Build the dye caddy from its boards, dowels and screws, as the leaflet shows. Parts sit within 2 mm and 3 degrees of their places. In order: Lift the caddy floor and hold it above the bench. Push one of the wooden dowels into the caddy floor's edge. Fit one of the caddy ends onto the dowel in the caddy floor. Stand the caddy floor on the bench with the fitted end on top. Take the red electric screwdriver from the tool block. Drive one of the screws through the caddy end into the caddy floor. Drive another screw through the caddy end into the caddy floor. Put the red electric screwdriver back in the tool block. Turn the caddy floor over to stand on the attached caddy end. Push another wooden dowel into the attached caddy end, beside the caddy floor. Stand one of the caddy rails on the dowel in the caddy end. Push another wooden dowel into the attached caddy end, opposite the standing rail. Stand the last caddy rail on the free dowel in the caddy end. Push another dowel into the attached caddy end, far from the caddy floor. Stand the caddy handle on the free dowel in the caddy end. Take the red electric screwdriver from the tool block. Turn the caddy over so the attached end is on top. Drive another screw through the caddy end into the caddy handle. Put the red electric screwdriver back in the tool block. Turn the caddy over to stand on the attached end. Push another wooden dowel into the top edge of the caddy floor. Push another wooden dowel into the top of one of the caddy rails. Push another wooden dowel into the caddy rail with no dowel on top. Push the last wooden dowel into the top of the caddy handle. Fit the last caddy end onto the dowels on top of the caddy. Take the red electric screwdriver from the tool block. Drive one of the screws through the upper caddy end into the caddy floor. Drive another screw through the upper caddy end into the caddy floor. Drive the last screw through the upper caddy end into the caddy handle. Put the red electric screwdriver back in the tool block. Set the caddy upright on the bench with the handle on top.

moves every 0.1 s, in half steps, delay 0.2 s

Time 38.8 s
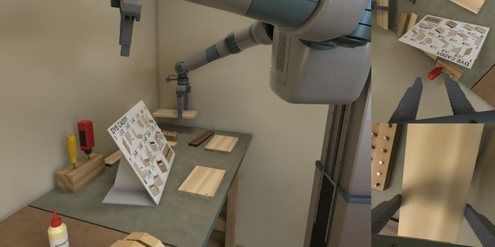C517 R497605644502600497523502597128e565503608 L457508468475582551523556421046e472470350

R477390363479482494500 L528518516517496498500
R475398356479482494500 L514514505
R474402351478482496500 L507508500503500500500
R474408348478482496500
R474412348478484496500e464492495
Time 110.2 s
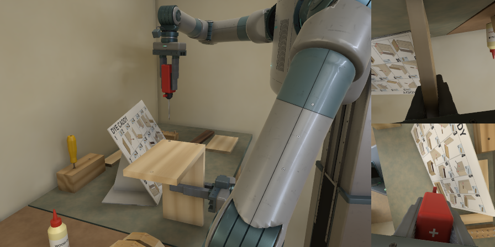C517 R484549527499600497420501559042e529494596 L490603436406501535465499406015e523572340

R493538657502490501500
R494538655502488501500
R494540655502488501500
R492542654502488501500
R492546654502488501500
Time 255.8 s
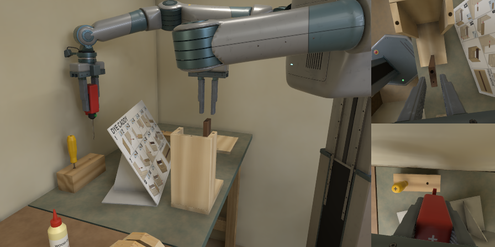C517 R411564513498600501548500588042e488477550 L519564489500600500406500535030e508503406

R583418622500552497500e571450616
R582422624500550497500
R584428625500550497500
R584434628500550497500
R588456633500550497500e590516607
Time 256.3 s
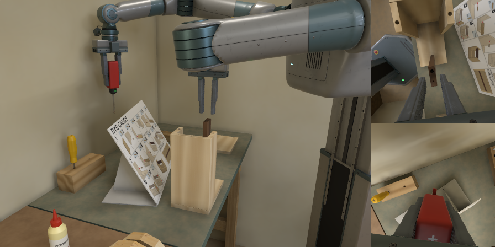C517 R427545539498600501578501563042e504463578 L519563490500600500406500535030e508503406

R590480637500550497500
R588516636500550500500
R583544629500548500500
R580572620501548498500
R577584615500548497500
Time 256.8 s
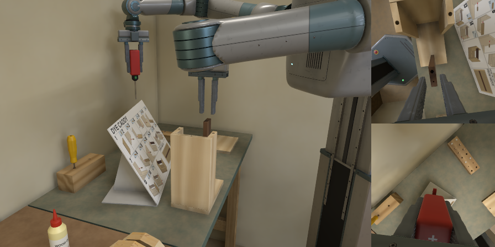C517 R446538568499600500596501529042e525465602 L519563490500600500406500535030e508503406

R575594611501548498500
R570600607500548500500
R565610596500548500500
R555616584500548500500
R542614561500540500500
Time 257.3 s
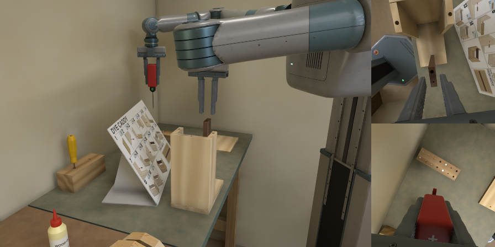C517 R462557594500600500600500493042e544479617 L519564489500600500406500535030e508503406

R527606540500528500500
R516580522502516501500
R510554510502508501500
R505524504
hold
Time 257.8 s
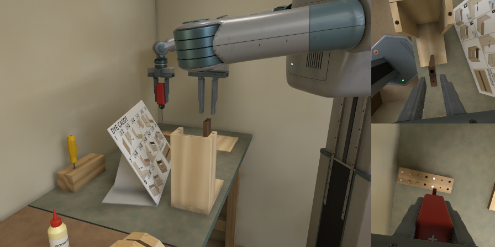C517 R470582607501600500594499466042e550487620 L519563490500600500406500535030e508503406

hold
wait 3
R502496497
R501496496
R499496494
R500496497
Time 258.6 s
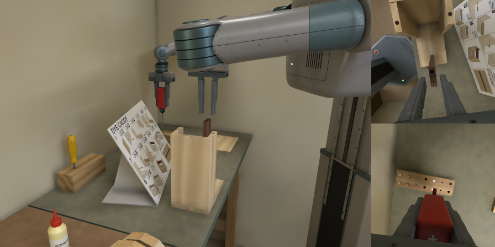C517 R470586608500600500594500465042e550487620 L519564490500600500406500535030e508503406

hold
hold
hold
R506504499
R504512501
R504520501
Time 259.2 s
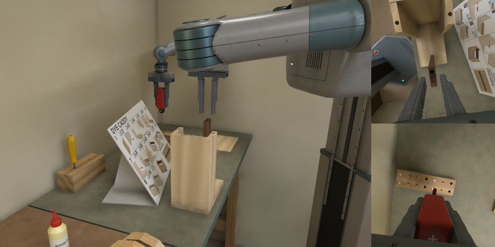C517 R470586608500600500594500465042e549487619 L519563490500600500406500535030e508503406

R503520500e489512494 Le500502503
R504518498e491514496
R504512498e491512496
R504504498502502501500
hold
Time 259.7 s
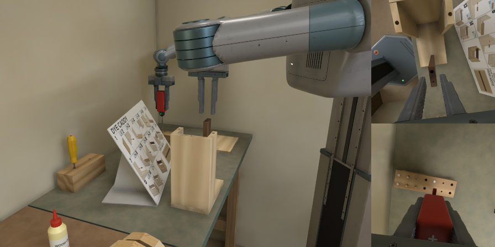C517 R470591608500600500594500465042e548489619 L519564490500600500406500535030e508503406

hold
hold
R503482500
R503460500
R503432500
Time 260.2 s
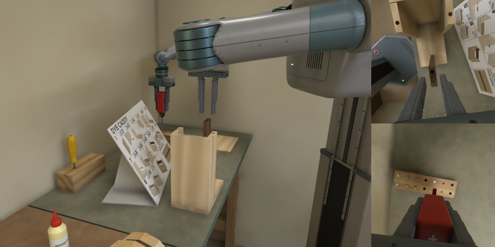C517 R470592608500600501593501464042e548489619 L519563489500600500406500535030e508503406

R502418497
R502420497
R502434497
R502460497
hold
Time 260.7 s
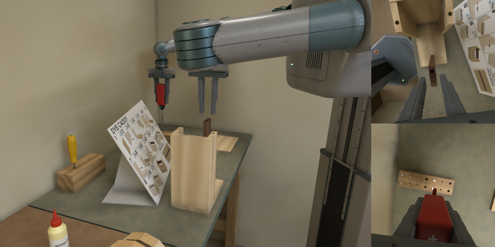C517 R470580608499600501593501464042e552488621 L519563490500600500406500535030e508503406

hold
hold
R504494498
hold
hold
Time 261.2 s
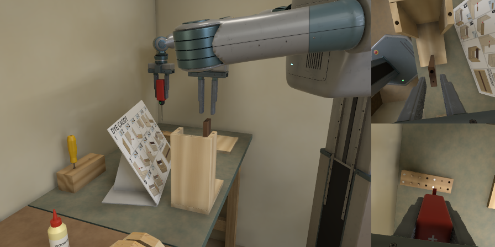C517 R470575608500600501593500464042e552488621 L519564490500600500406500535030e508503406

L509486504502498497500
L516472515508496493500
L533460532514492485500
L548454546521490478500
L563454560528486469500
L569456564532484464500
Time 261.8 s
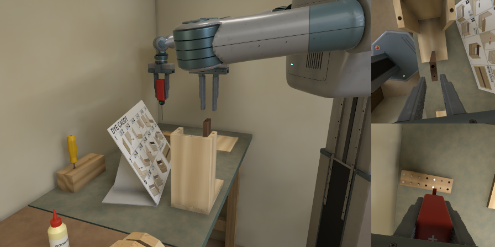C517 R470575608500600501593500464042e553488621 L521560492504600503406503533030e508503406

L569460564533482462500
L566460565533480462500
L563462562532478461500
L560464560531478458540
L555464554531478458540
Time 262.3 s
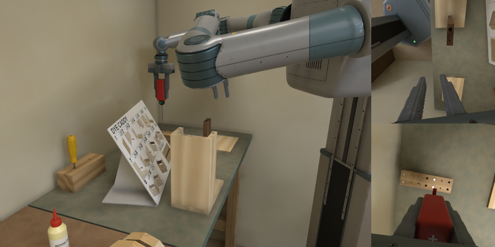C517 R470575608500600501593500464042e553488621 L535551506527592527405521524030e510513407

L548466549530478457540
L541466546530478457538
L536466542528478456500
L528464539527478458500
L522464534527478458500
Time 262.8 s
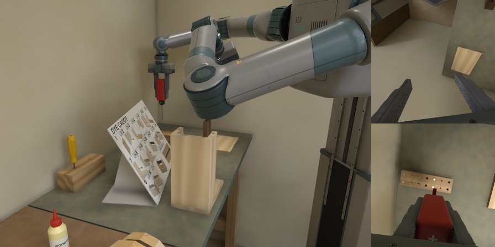C517 R470575608500600501593500464042e553488621 L546543518547572552412546516103e516530406

L516466529525476456500
L511466526526476455500
L503466520525476454500
L495464514523476452500
L487464510523476452500
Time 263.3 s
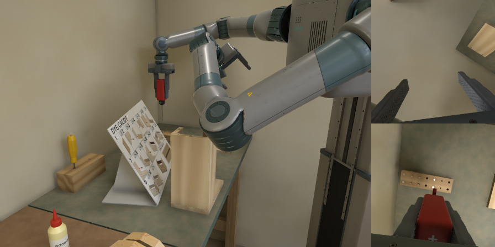C517 R470575608500600501593500464042e553488621 L550536526555542572429570513104e526548404

L484466505523476452500
L477468500523476452500
L470466493522476451500
L465466486522476451500
L460468483522478451500
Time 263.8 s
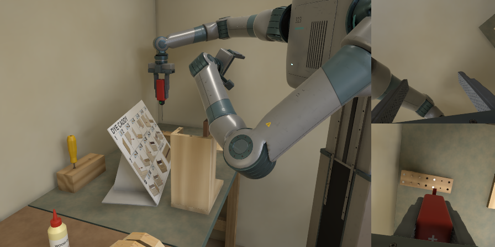C517 R470575608500600501593500464042e552488621 L547529529549509587456588516104e540565401

L458470479522478451500
L455472474520476450500
L451474468520476450500
L449478462520476450500
L447478458520478450500
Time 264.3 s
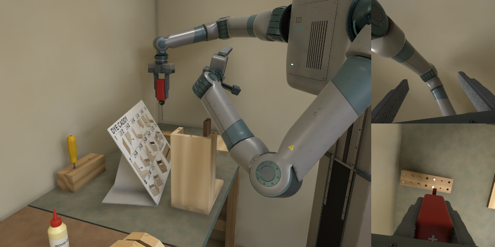C517 R470575608500600501593500464042e552488621 L538522525531479593488596526104e556578400

L448482453520476450500
L447482448520476447500
L450486443520476447500e561524478
L451488438520476450500
L451496436520476450500
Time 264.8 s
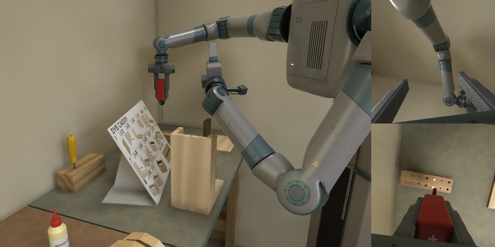C517 R470575608500600501593500464042e552488621 L525518517502459591519590540104e572587397

L456510432520476450500
L462526427518476449500e562514461
L469536424517476450500e594522491
L474538421519476452500e636532542
L481542418519476452500e671532593
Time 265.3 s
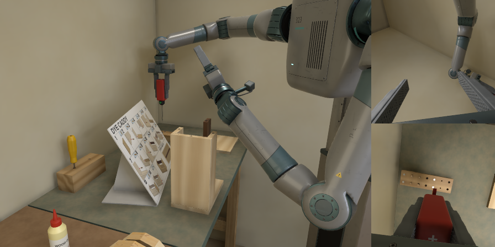C517 R470575608500600501593500464042e552488621 L514519503468453582542571556104e584590389

L487550418520474450500e685520621
L495556414518474449500e682502631
L501560411517472450500e671482633
L511564408516472449500e660466630
L521568408514472451500
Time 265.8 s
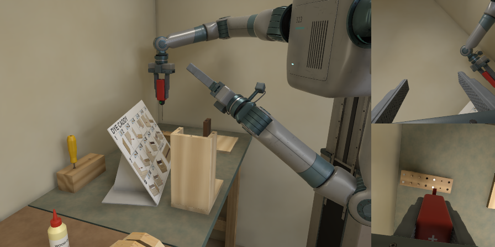C517 R470575608500600501593500464042e552488621 L510529485438460568552544573104e619595405

L534574408516472452500e641444595
L547582408515472454500e634440561
L559594407515474456500e633438522
L570608410512476461500e628440489
L566626425509482472500e609454441
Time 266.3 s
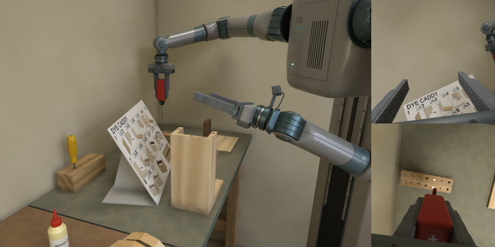C517 R470575608500600501593500464042e552487621 L515545465415482549546516587104e652586426

L556640442506486482500e576474392
L540650460503492490500e533496342
L530654470502494494500
L524644475502496494500
L520626477
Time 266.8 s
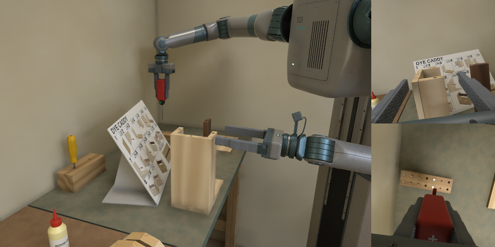C517 R470575608500600501593500464042e552488621 L527573450407497537537502593104e673578409

L516592482500498497500
L511560488
L506530495
L504512498500500497500
hold
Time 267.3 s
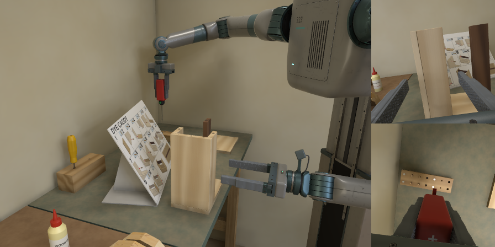C517 R470575608500600501593500464042e552488621 L531598446406499535535500594104e663580376

hold
hold
L490498503
L473498510
L446498519
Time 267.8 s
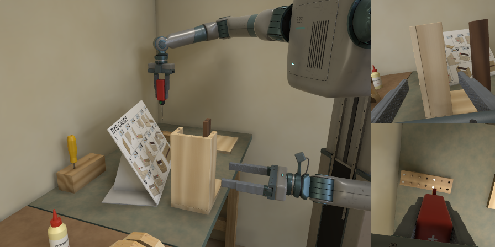C517 R470575608500600501593500464042e552488621 L531600446406500535535500594104e663580376

L424498528
L410498533
L408498533
L409498532
L412498531
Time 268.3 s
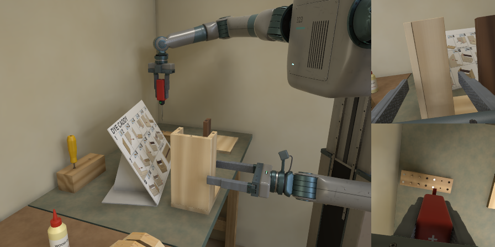C517 R470575608500600501593500464042e552488621 L519600451406500535535500594104e656586387

L424500528
L439500522
L455498516
L466498512
L473498510
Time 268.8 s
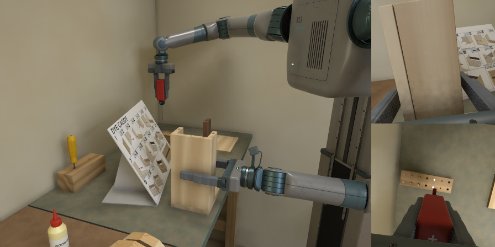C517 R470575608500600501593500464042e552488621 L500600458406500535535500594104e643592404

L478500506
L486498505
L494498501
hold
hold
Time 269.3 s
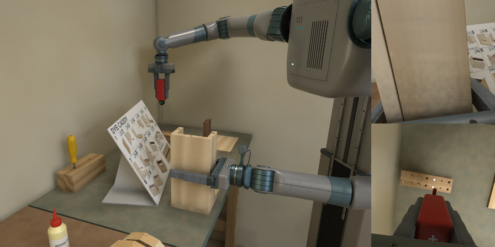C517 R470575608500600501593500464042e552488621 L493600460406500535535500594104e637593410

L504498498502500501460
L502498497502500501460
L501498498500502500460
L503498500500502500460
L503498500500500500460
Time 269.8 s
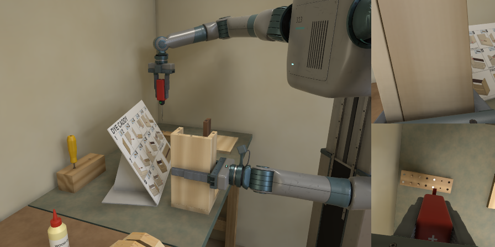C517 R470575608500600501593500464042e552488621 L493600460406500535535500594074e637593409

L503498500500500500460
hold
hold
hold
L502498497
